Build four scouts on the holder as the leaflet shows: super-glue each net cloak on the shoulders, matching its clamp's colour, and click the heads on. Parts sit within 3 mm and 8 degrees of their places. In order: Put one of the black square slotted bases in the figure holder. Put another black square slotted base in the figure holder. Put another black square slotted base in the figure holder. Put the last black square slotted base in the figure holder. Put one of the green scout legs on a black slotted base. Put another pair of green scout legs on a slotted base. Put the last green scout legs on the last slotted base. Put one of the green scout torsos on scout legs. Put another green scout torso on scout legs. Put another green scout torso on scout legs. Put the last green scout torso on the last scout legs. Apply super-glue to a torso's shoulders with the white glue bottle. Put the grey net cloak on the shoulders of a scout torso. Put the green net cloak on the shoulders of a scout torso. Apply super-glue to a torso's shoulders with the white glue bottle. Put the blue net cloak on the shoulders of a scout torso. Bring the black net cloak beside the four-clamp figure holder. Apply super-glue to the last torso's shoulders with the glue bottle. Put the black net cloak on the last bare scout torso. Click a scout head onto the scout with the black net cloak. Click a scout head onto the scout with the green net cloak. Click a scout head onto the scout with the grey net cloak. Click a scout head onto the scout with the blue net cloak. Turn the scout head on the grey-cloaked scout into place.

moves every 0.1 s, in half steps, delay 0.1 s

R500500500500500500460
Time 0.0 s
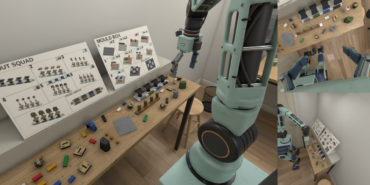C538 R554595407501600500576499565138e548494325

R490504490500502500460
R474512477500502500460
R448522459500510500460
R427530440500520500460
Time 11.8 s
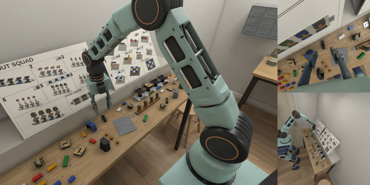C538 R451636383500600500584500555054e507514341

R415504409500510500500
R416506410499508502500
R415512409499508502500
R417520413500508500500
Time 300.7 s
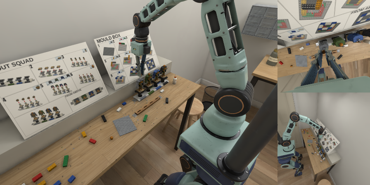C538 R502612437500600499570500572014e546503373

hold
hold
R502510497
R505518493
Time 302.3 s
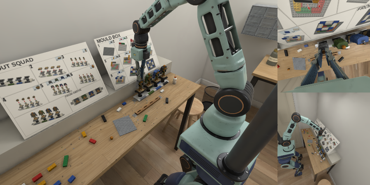C538 R502620437500600501570499572014e544505374

R500514500
R500516500
R501520498
R501514498
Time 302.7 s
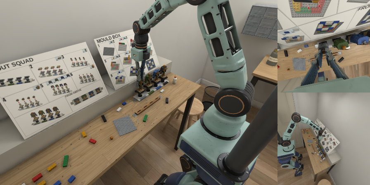C538 R501620437500600501570499572014e543505375

R501506498
hold
hold
R501498498
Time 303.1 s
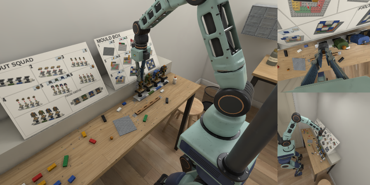C538 R502620437500600501570499572014e543505375

R500492500
R500492500
hold
hold
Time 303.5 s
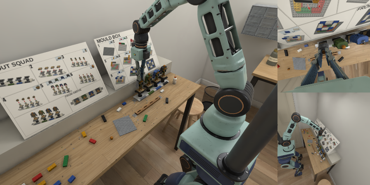C538 R502619437500600500570499572014e544505374

hold
R500496500
R500494500
hold
hold
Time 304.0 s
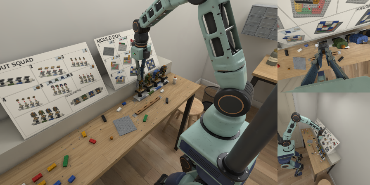C538 R502619437500600500570499572014e544504374

hold
R499506502498500499500
R499512502
R500514500
R500508500500500500510
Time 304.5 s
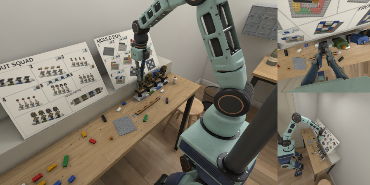C538 R502620437501600500570499572014e543505375

R501504498500500500509
R500504500
hold
R500500500
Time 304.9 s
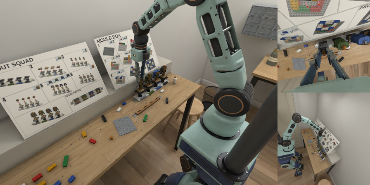C538 R502621437501600500570499572023e543505375

hold
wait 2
R500494500
R500486500
R500478500
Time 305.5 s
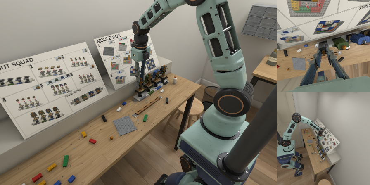C538 R502620437501600500570499572023e543505375

R498474496500498500504
R492474480500488500500
R485478463500474500500
R477492445500454500500
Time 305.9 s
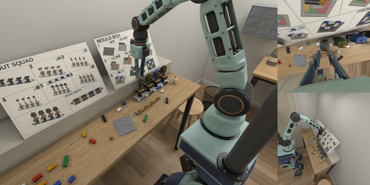C538 R500615435501600500565500576027e545503373

R472506432500436500500
R470514431500428500500
R470518431497428500500
R470522431497428500500
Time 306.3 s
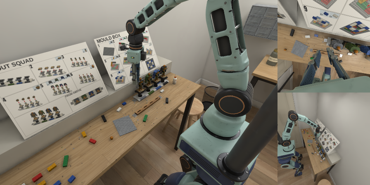C538 R494616421501600500523500597027e547501368

R472524432499430502500
R472526432499428502500
R472526432500428500500
R472526435500430500500
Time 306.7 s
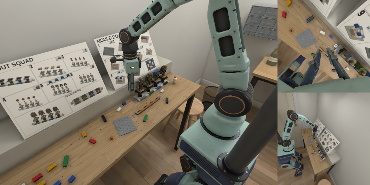C538 R488621406501600500470500595027e547501366

R472526432499428502500
R474526433499428502500
R472528432499428502500
R472528432499428502500e479508492
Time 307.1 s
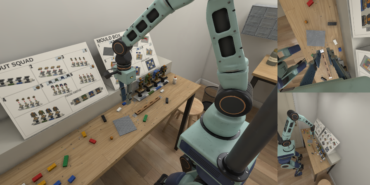C538 R482627391501600500424501566027e544501365

R472526435499430502500
R474528433500428500500
R472528432499428502500
R472528432499428502500
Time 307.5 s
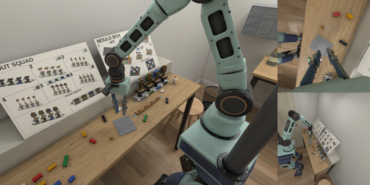C538 R476633377501600500401501517027e539503364

R472528435499430502500
R472532435499430502500
R473534437499434502500
R478532451499456502500
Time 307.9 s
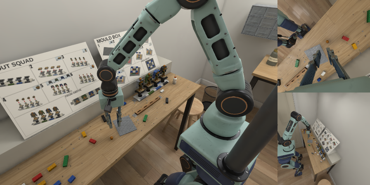C538 R469640362500600500407500464027e532508364

R485528465500480500500
R494516481
R497504493499498502500
R500500500
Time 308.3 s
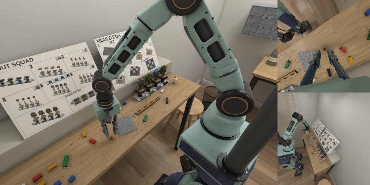C538 R467645356501600500413501450027e526512364

hold
R500502500
R497514500
R496530502502498501500
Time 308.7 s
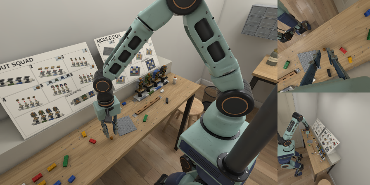C538 R467645356500600500413500450027e527511364

R496538502
R499534502
R499522502500500500500
R500510500
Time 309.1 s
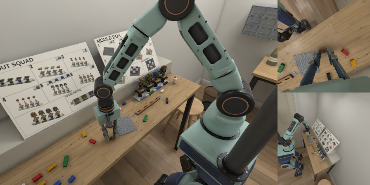C538 R466653356500600500414500449027e522515364

hold
hold
R500500500500500500481
hold
hold
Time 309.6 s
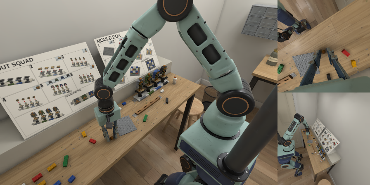C538 R466653356500600500414500449027e521516365

hold
hold
hold
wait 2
R500490500
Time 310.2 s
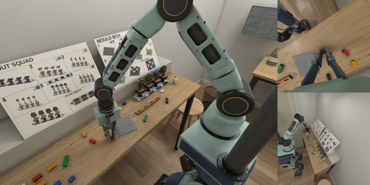C538 R466653356500600500414500449014e521516365

R502482504
R512472521500508500500
R525466542500518500500
R538460565498540499500
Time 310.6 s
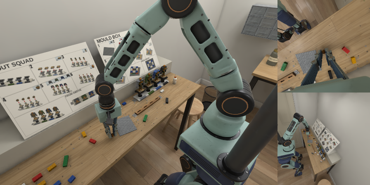C538 R467650358500600500413500451014e524514365

R548458582498562499500
R551458591498572499500
R552460593501574498500e550470498
R552462593501574498500e542474495
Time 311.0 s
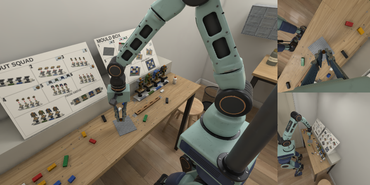C538 R478640377499600499400499497014e536506368

R552464590501572498500
R553462595500574497500
R551464591500574497500
R551464591501574498500
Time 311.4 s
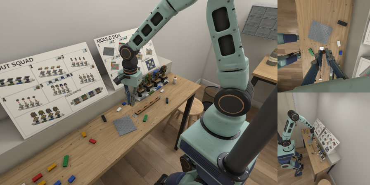C538 R490631397500600499414500550014e546501368

R552462593501574498500
R554462594501574498500
R550464593501572498500
R551464594500574500500
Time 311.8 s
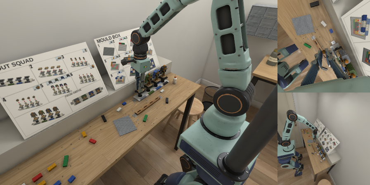C538 R501623417500600500454500589014e552499369

R552464593500574500500
R554464594500574497500
R552466593500574497500
R551468594501574498500
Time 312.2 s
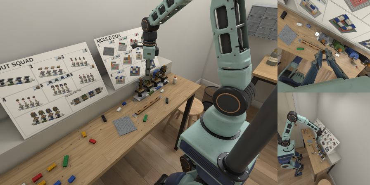C538 R513615437500600499509501600014e554500373

R553470595500574500500
R553478595500570500500
R552488593501562498500
R540506572501542498500
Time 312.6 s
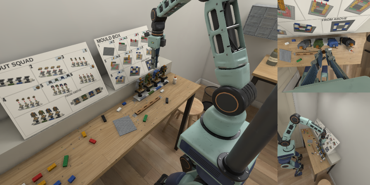C538 R525610457500600499559501581014e553503381

R527520545503520500500
R512518521503506500500
hold
hold
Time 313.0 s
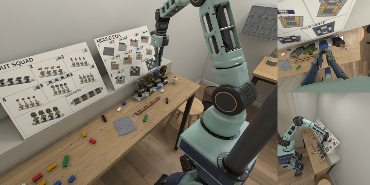C538 R530612466500600499570500571014e552508388

hold
R502504497
R505508493
R506512492
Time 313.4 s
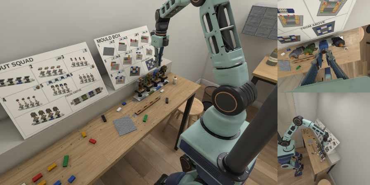C538 R530613465500600500570500571014e552508388

R505514493
R501514498
R498514503
R495514504
